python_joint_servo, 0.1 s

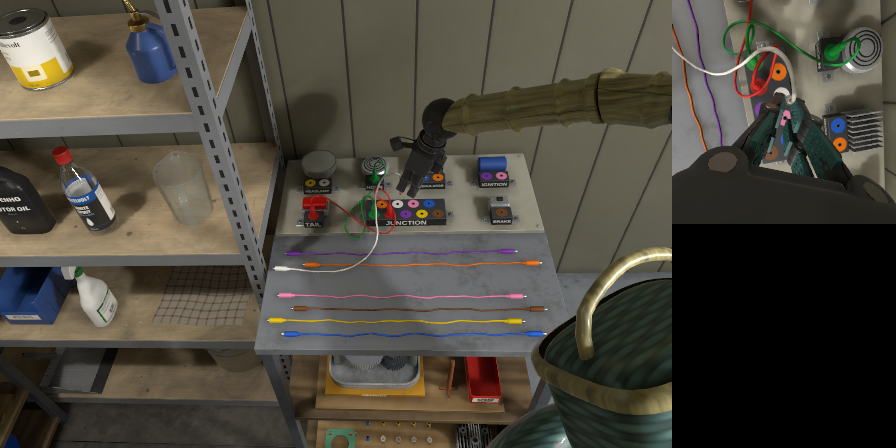R joints 127 16 43 88 -46 -46 -8, 860 13 928, 19 25 -95, 79 -61 0, 11. Torso joints 508. Base. Camera -71 274 1845, 68 -5 -73, -17 -98 -9
arm.servo_j([2.216, 0.284, 0.755, 1.531, -0.795, -0.796, -0.143])
arm.gripper.move(0.011)
torso.move(0.508)
base.move(0.000, 0.000, 0.000)

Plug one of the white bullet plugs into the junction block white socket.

arm.servo_j([2.197, 0.273, 0.742, 1.529, -0.803, -0.766, -0.139])
arm.gripper.move(0.000)
